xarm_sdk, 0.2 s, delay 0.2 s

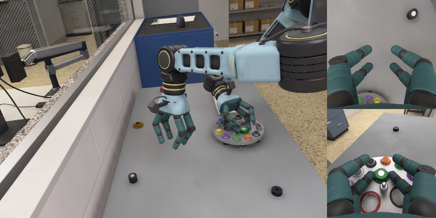R 344 13 54, -32 86 -39, 94 35 0, 37, tips 19 -27 131, 19 26 131, -19 20 134, -19 -21 134. L 575 166 122, 12 15 -98, 77 -63 -1, 32, tips 18 24 131, 19 -24 131, -19 -24 131, -19 24 131. Base. Camera 540 767 531, 7 -88 -46, -99 -2 -11
right.set_servo_cartesian([343.8, 13.4, 54.3, 179.8, -67.1, 110.4])
right.set_gripper_position(284)
right.move_thumb(18.6, -27.1, 131.1)
right.move_index(18.6, 26.5, 131.2)
right.move_middle(-18.6, 20.4, 133.5)
right.move_ring(-18.6, -20.9, 133.9)
left.set_servo_cartesian([575.0, 166.2, 121.8, -179.6, -11.2, 50.6])
left.set_gripper_position(240)
left.move_thumb(18.5, 23.8, 131.0)
left.move_index(18.6, -24.0, 131.1)
left.move_middle(-18.6, -24.3, 131.3)
left.move_ring(-18.6, 24.0, 131.1)
base.move(0.0, 0.0, 0.0)

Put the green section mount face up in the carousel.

right.set_servo_cartesian([355.1, -1.3, 75.7, 179.7, -67.1, 110.5])
right.set_gripper_position(244)
right.move_thumb(18.6, -23.8, 131.1)
right.move_index(18.6, 24.0, 131.2)
right.move_middle(-18.6, 27.3, 132.2)
right.move_ring(-18.6, -28.0, 131.9)
left.set_servo_cartesian([656.5, 180.0, 94.0, -180.1, -29.7, 40.8])
left.move_thumb(18.5, 23.2, 131.0)
left.move_index(18.6, -23.6, 131.2)
left.move_middle(-18.6, -23.6, 131.3)
left.move_ring(-18.6, 23.6, 131.0)
base.move(-0.1, 0.0, 0.0)
